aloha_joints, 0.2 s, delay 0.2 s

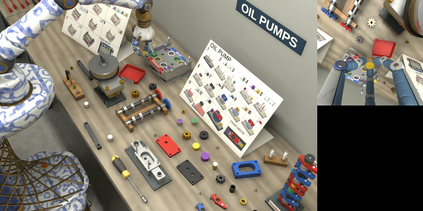R joints 9 50 6 68 -5 63 -101, 635 -64 180, -2 0 -100, -14 99 0, 20, tips 0 -19 146, 15 9 146, -15 9 146. Torso joints 583. Base. Camera -12 -1154 1236, 37 55 -74, 84 -55 1
[0.165, 0.872, 0.100, 1.194, -0.090, 1.097, -1.769, 0.14, 0.000, -0.019, 0.146, 0.015, 0.009, 0.146, -0.015, 0.009, 0.146, 0.583, 0.000, 0.000, 0.000]

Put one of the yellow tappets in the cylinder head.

[0.071, 1.066, 0.093, 0.932, -0.085, 1.154, -1.650, 0.04, 0.000, -0.007, 0.141, 0.000, -0.001, 0.138, -0.001, 0.001, 0.138, 0.583, 0.000, 0.000, 0.000]
